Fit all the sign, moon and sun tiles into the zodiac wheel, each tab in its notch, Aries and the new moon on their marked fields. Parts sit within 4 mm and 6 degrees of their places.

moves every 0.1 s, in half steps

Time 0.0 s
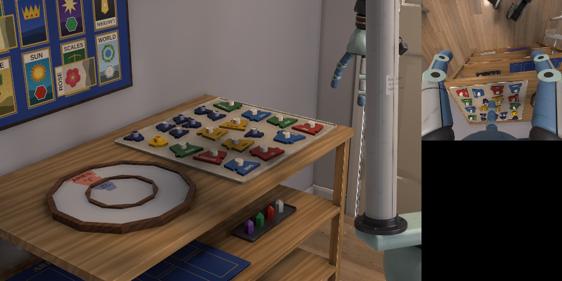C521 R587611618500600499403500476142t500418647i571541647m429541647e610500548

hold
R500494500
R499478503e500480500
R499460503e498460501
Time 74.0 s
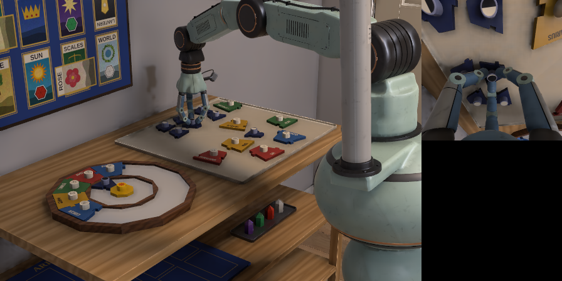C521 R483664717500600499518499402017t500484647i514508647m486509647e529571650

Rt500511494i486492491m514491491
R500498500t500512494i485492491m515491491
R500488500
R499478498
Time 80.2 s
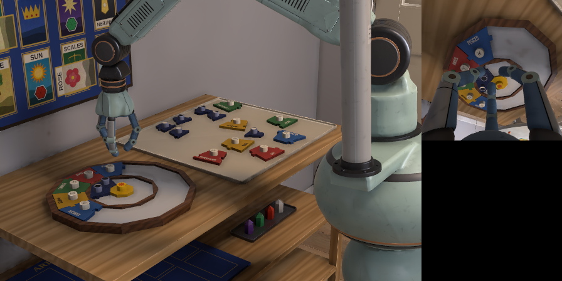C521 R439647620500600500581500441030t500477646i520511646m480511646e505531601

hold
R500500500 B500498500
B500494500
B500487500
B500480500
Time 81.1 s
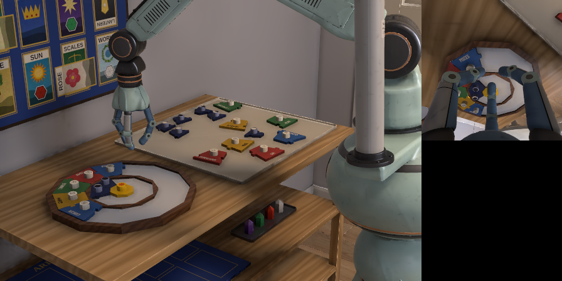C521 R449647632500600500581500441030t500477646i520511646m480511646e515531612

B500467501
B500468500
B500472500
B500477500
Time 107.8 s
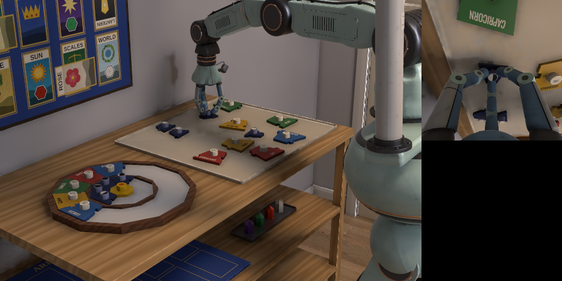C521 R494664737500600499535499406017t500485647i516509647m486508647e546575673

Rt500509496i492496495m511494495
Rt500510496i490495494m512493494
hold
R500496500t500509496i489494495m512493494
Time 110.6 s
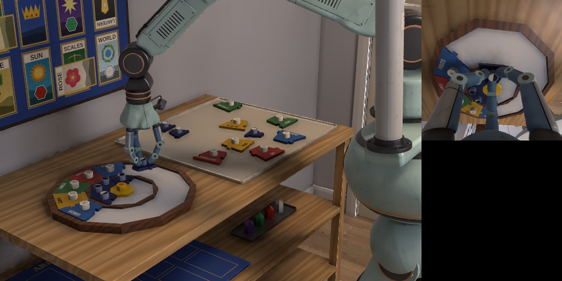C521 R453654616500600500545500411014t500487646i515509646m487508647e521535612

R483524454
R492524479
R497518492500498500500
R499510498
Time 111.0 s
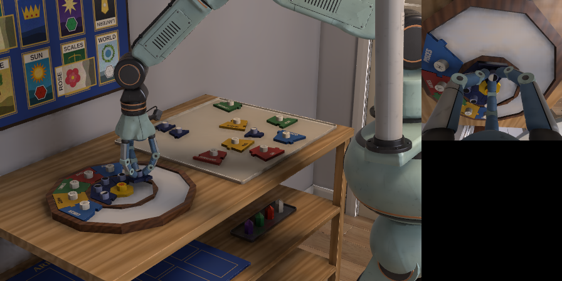C521 R452658611501600500546499411014t500487646i515509646m487508647e519539609

hold
R501500502
hold
hold
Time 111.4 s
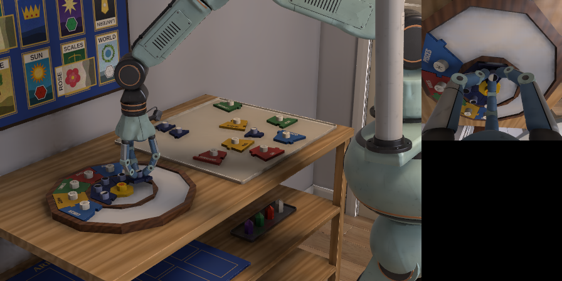C521 R452658612500600500546500411014t500487647i515509646m487508647e518540609

R497502502498500501500
R495504503497500502500
R497506502
R498506501
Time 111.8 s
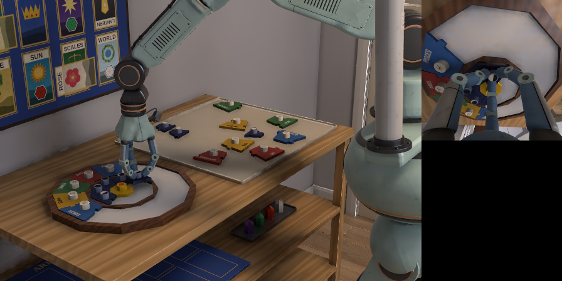C521 R451659612500600498546499411014t500487647i515509646m487508647e518540610

R500508500
R500510500
R500512500
R500510500
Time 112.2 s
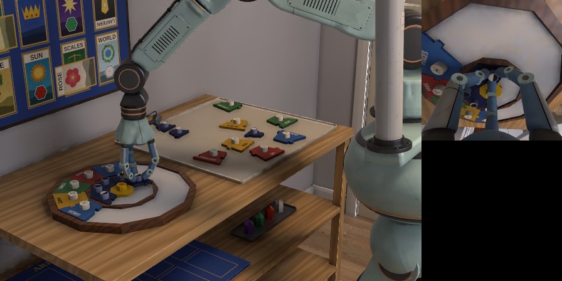C521 R451661612500600498546499411014t500487647i515509646m487508647e518542610

R500506500
hold
hold
Rt500506497i490495495m509494495
Rt500502499i497498499m503498499
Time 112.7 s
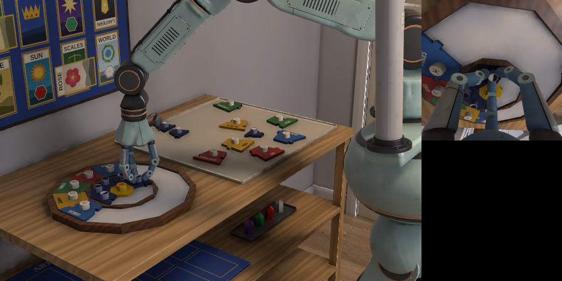C521 R451662612499600498546499411015t500486647i515509646m487508647e517542610

Rt500499500i501501500m499501500
Rt500497500i503502500m497502500
Rt500495500i504502500m496503500
Rt500492500i506504500m494504500
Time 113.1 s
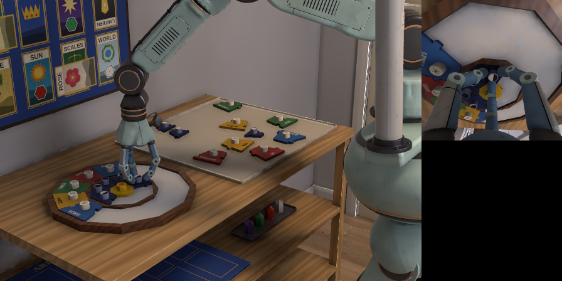C521 R451662612499600498546499411023t500482647i519511647m484510647e518542610

Ri502502500m495502500
Rm497501500
Ri499499500
R500494500
R501488502
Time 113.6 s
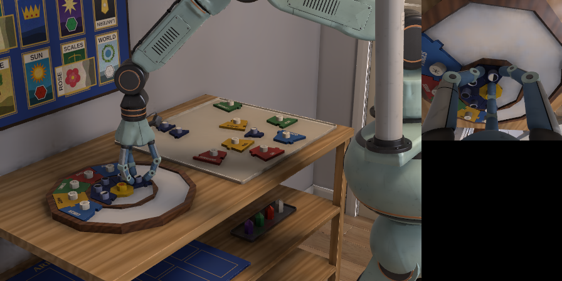C521 R451661612499600498546499411031t500477647i520512647m480512647e518542610

R511480510
R524474523
R544474548500502500500
R565478570500504500500
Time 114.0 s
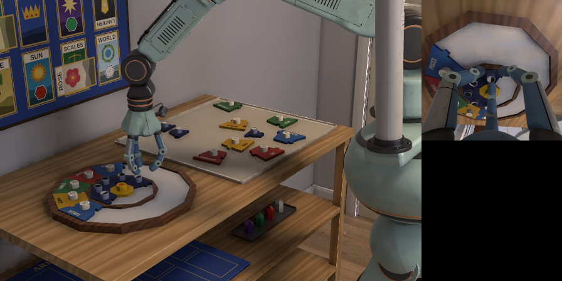C521 R456656618499600498546499411030t500477647i520511647m480512647e521535613

R578486583500504500500
R588494591501504497500
R589500593501504497500
R588500591502504499500
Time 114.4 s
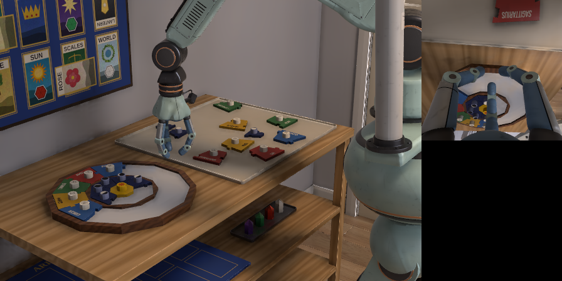C521 R474655637499600498543499410030t500477647i520511647m480512647e529525624

R589500593502504499500
R588500591501504497500
R587500594501506497500
R590500595502506499500
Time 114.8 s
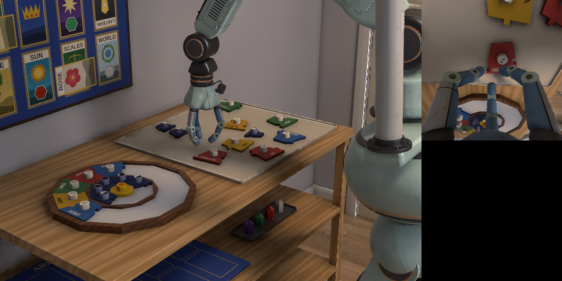C521 R494655658500600498539499408030t500477647i520511647m480512647e538520636

R588500591502504499500
R588500591502504499500
R586502593502504499500
R586502593502504499500
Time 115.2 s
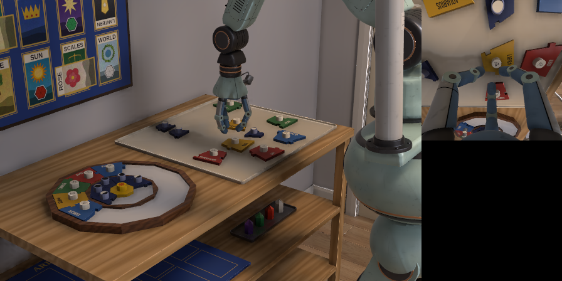C521 R513655678499600499536499407030t500477647i520511647m480512647e548518648

R579506585501504497500
R570512574501504497500
R548516550
R527516528
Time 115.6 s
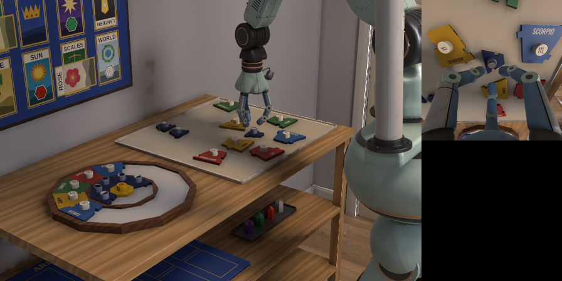C521 R527657694500600499534499406030t500477647i520511647m480512647e556520658

R510514513
R504510502
R500506500500502500500
hold
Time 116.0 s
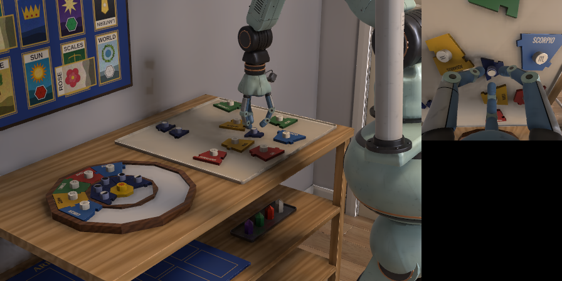C521 R529659695500600499533499406030t500477647i520511647m480512647e556522659

hold
hold
R502516499
R502530499
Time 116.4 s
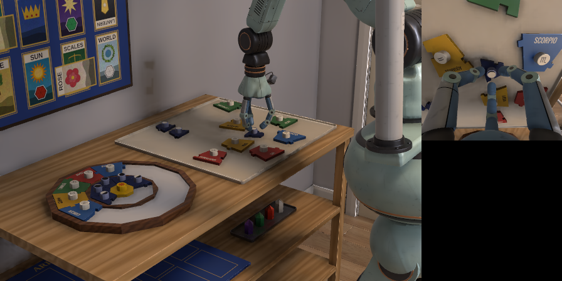C521 R529661695500600499533499406030t500477647i520511647m480512647e556523660

R500522500
hold
hold
R500500500
Rt500506500i495498500m505497500
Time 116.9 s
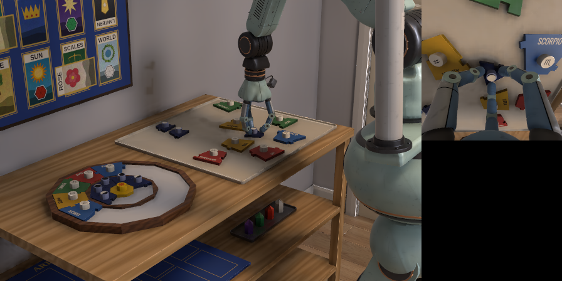C521 R529663695500600499533499406030t500477647i520511647m480512647e555525661

hold
Rt500506500i495497500m505497500
Rt500505500i495497500m505497500
Rt500502499i499499499m503499499
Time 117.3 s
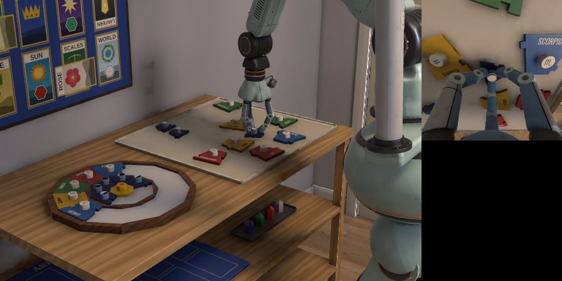C521 R529663695500600499533499406018t500484647i515509647m485509647e555525661

Rt500506497i493496496m508495495
Rt500510495i487493493m514492492
Rt500513494i484491491m516490490
hold
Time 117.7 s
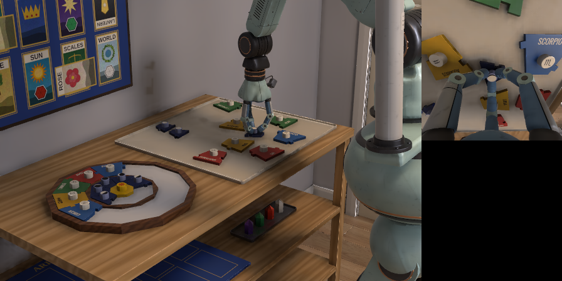C521 R529663695500600499533499406014t500485646i513508646m487508646e555525661

R500490500
R498480497
R493468488500508500500
R482460476500518500500
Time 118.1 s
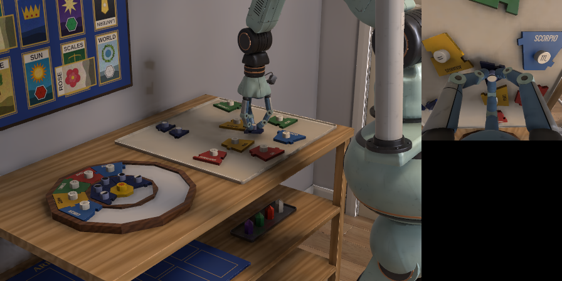C521 R528659694500600499531499405014t500486646i513508646m487508646e555522659

R463456455500536500500
R445464431500554500500
R435478415500564500500
R430490410500570500500
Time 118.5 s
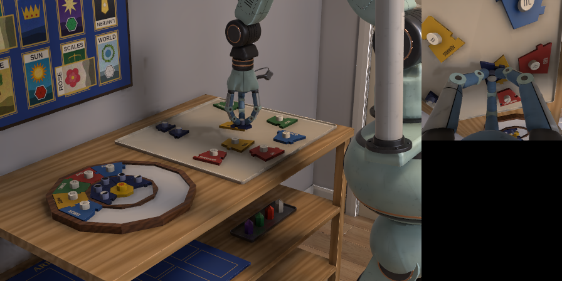C521 R518652680500600500495500400014t500486646i513508646m487508646e552515649

R426498407498574501500
R426500407498574501500
R427500409498574501500
R427500409498574501500
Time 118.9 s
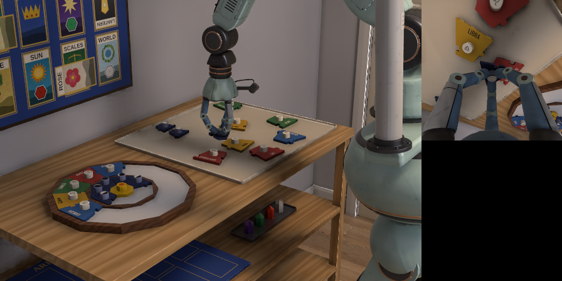C521 R502651660500600500444500417014t500486646i513508646m487508646e543515637

R427500406498574501500
R427500406498572501500
R427500406498574501500
R427500409498574501500
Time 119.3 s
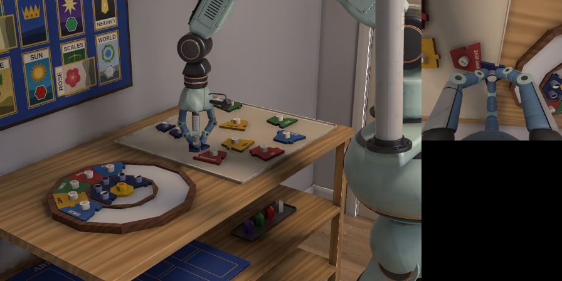C521 R486651640500600500409500459014t500486646i513508646m487508646e535518625

R427500409498574501500
R428500408498572501500
R427500406498574501500
R428504408498574501500
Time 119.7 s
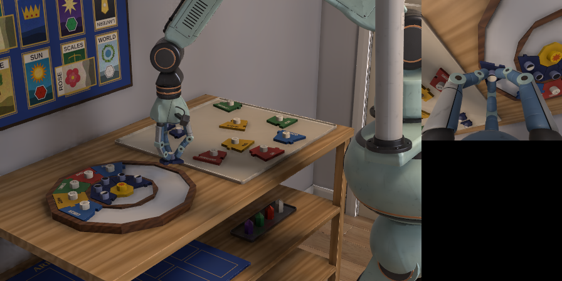C521 R470651619501600500401501513014t500486646i513508646m487508646e528524614

R434510416500568500500
R443518427500558500500
R459522450498540501500
R479524473498522501500
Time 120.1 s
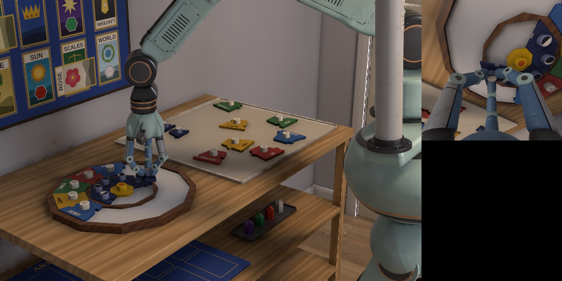C521 R458655604501600500415501553014t500486646i513508646m487508646e521533605

R491520489498510501500
R496514498
R500508500
hold
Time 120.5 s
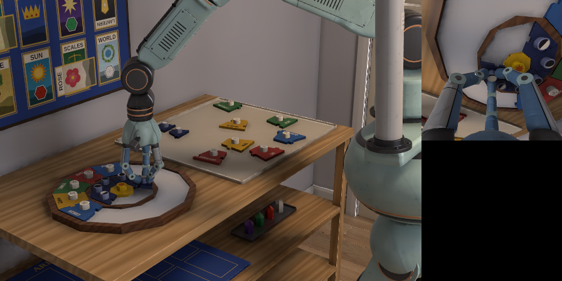C521 R457658602501600499418501557014t500486646i513508646m487508646e520536604

hold
hold
R501504502
R502508499502498499500
R502512499
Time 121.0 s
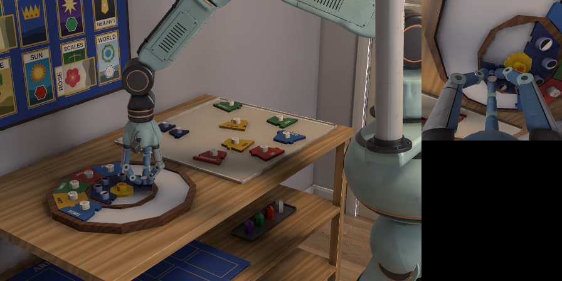C521 R457659602501600500417501556014t500486646i513508646m487508646e520536604

R500512500
R500512500
R500510500
R500506500
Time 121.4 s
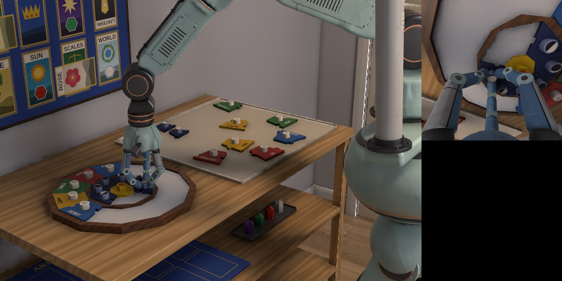C521 R457662602501600500417501556014t500486646i513508646m487508646e519538604

hold
hold
Rt500509495i489494494m511493494
Rt500503498i496498498m504497498
Rt500499500i501500500m499500500
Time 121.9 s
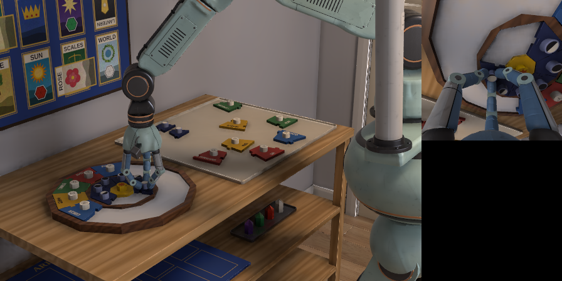C521 R457662602501600500417501556015t500485646i514508646m486508646e519538604

Rt500497500i503502500m497502500
Rt500495500i504502500m496503500
Rt500493500i506503500m495503500
Rt500495500i504502500
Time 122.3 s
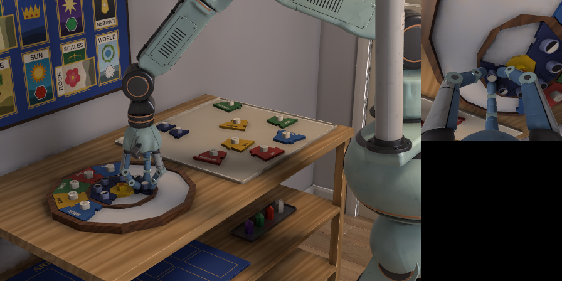C521 R457662602501600500417501556025t500479646i518510646m482510646e519538604

Rm498501500
hold
R500494500
R499488503
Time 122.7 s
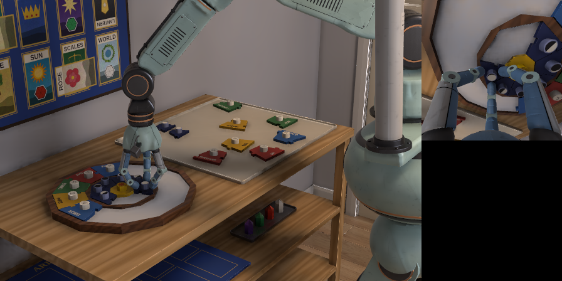C521 R457661602501600500417501556030t500477646i520511646m480511647e519538604

R504480514
R507474531500496500500
R510474562500492500500
R515478592500488500500
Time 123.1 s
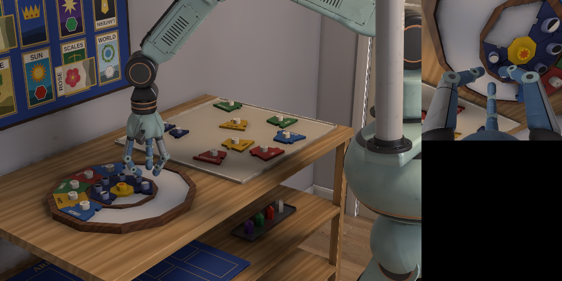C521 R459656612501600500415501552030t500477646i520511646m480511646e521534608

R519486610500486500500
R521494621500486500500
R521498624500486500500
R522500626500484500500
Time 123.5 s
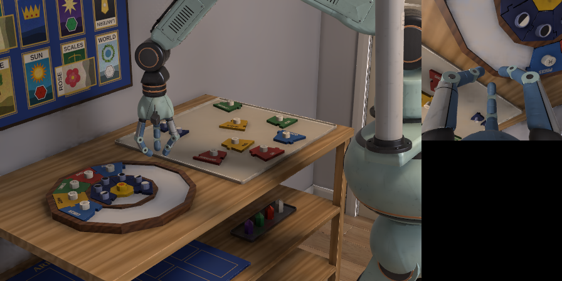C521 R463654638501600499410501543030t500477646i520511646m480511646e524532622

R523500624502484499500
R523500624502484499500
R521500624500484500500
R521502624501486502500
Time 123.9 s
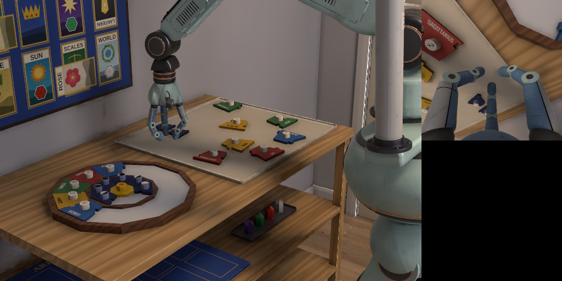C521 R467654665501600499405501531030t500477646i520511646m480511646e528536636

R521500624503486501500
R522502623502484499500
R520506612500486500500
R519514599501488502500
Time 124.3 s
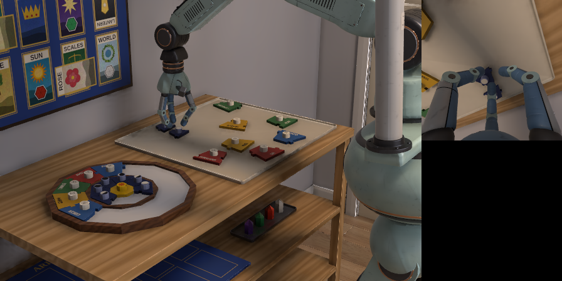C521 R472655691500600499402501521030t500477646i520511646m480511647e532544649

R512518568501492502500
R507518538502496499500
R502514515
R499510503
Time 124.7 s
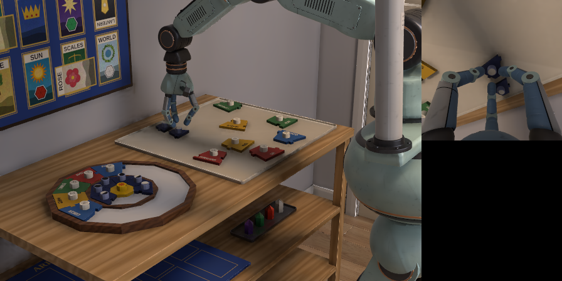C521 R473659698501600499402501518030t500477646i520511646m480511647e533551654

hold
hold
hold
R500516500
